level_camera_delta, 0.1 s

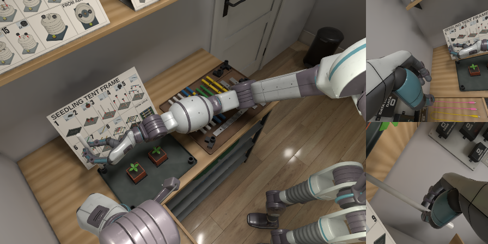R -357 778 418, -99 -2 16, -16 0 -99, 9, tips 21 43 152, 33 72 154, 9 72 153. L -159 569 113, 0 100 0, 92 0 -40, 36, tips 21 -30 153, 34 -86 155, 9 -86 154. Base. Camera 1003, -1 82 57, 100 1 0

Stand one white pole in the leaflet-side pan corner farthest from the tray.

R500505500500500500491t504533486i497483493m499485493 L500500500500500500499t500500500i500500499m500500500 B500500500
